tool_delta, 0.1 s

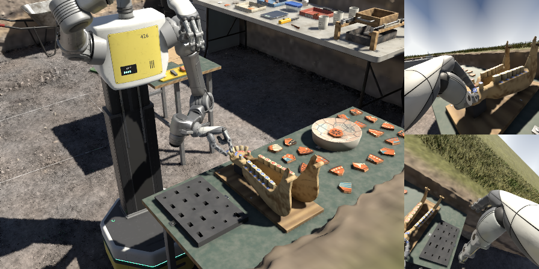R -58 451 1335, 0 100 0, 48 0 -88, 104, tips 9 -10 133, 25 112 135, 7 113 135, -11 113 131. L 63 955 1437, 52 71 -48, -85 48 -20, 1, tips 16 -37 133, 17 -60 135, 7 -49 68, -11 -47 60. Base. Camera 1055, -2 52 85, 100 5 0

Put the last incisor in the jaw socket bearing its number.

R500500500 L494500508500500500499t501484494i503515494m500500500r500501500 B500500500
